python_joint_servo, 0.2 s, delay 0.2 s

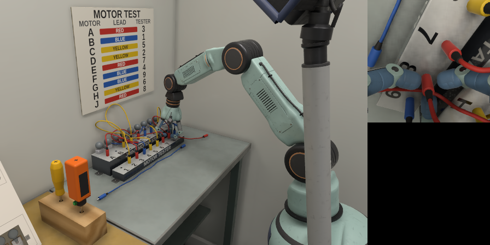R joints 14 29 81 6 52 -16, 564 -128 47, 12 0 -99, 99 0 12, 20, tips 0 -18 133, 16 9 133, -15 9 133. Torso joints 136. Base. Camera -106 853 587, 48 -79 -37, -85 -53 3
arm.servo_j([0.237, 0.499, 1.422, 0.100, 0.907, -0.287])
arm.gripper.move(0.020)
arm.move_thumb(0.000, -0.018, 0.133)
arm.move_index(0.016, 0.009, 0.133)
arm.move_middle(-0.015, 0.009, 0.133)
torso.move(0.136)
base.move(0.000, 0.000, 0.000)

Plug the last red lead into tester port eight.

arm.gripper.move(0.007)
arm.move_thumb(0.000, -0.015, 0.133)
arm.move_index(0.008, 0.005, 0.132)
arm.move_middle(-0.008, 0.005, 0.132)
